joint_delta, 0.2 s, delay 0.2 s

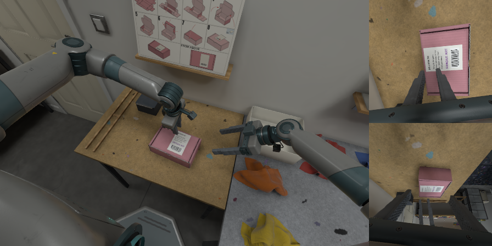R joints 72 66 -93 105 127 -49 110, 540 -243 173, -2 76 -65, -99 6 10, 100. L joints 83 12 -102 103 70 -79 4, 564 -42 127, 15 -1 -99, -99 3 -15, 29. Torso joints 826. Base. Camera 163 -218 791, 54 19 -82, 34 -94 1

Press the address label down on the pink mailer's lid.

R501501500500500499500500 L531651519604575483524527 T499 B500500500
